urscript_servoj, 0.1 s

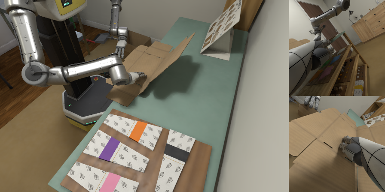R joints 32 41 -40 97 80 -67 -50, 580 -168 783, 2 4 -100, 4 100 4, 38, tips 31 106 100, 28 154 107, 5 167 108, -20 155 107. L joints -4 52 -64 117 25 2 -7, 322 99 709, 23 -49 -84, -36 76 -54, 39, tips 31 -105 101, 29 -155 104, 5 -166 110, -19 -156 105. Torso joints 751. Base. Camera 947 -754 1525, -28 58 -76, 90 44 0
servoj([0.5549, 0.7189, -0.6935, 1.6975, 1.4008, -1.1607, -0.8647]) # right
rq_move(161) # right
set_thumb([0.031, 0.106, 0.100]) # right
set_index([0.028, 0.154, 0.107]) # right
set_middle([0.005, 0.167, 0.108]) # right
set_ring([-0.020, 0.155, 0.107]) # right
servoj([-0.0660, 0.8998, -1.1093, 2.0376, 0.4381, 0.0310, -0.1174]) # left
rq_move(159) # left
set_thumb([0.031, -0.105, 0.101]) # left
set_index([0.029, -0.155, 0.104]) # left
set_middle([0.005, -0.166, 0.110]) # left
set_ring([-0.019, -0.156, 0.105]) # left
set_torso([0.751])
set_base([0.000, 0.000, 0.0000])

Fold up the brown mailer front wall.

servoj([0.5770, 0.7075, -0.7473, 1.6855, 1.3241, -1.1889, -0.8056]) # right
rq_move(159) # right
set_thumb([0.028, 0.095, 0.111]) # right
set_index([0.029, 0.151, 0.108]) # right
set_middle([0.001, 0.149, 0.125]) # right
set_ring([-0.019, 0.153, 0.109]) # right
servoj([-0.0561, 0.8261, -1.1355, 1.9414, 0.4378, 0.0790, -0.1416]) # left
rq_move(160) # left
set_thumb([0.030, -0.105, 0.101]) # left
set_middle([0.004, -0.166, 0.110]) # left
set_base([0.000, 0.000, -0.0003])
